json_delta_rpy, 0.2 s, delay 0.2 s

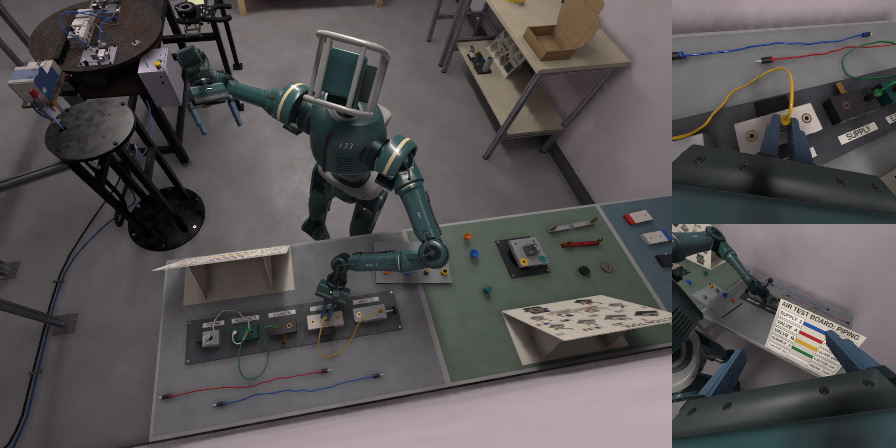R 329 -262 1361, 35 74 -57, 93 -19 32, 110. L 525 276 931, 70 19 -69, 26 -97 0, 12. Base. Camera 744 440 2099, -41 -26 -88, -58 81 3

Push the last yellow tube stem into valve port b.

{"left": {"position": {"x": -1.5, "y": -0.4, "z": -3.8}, "grip": 0.00}}
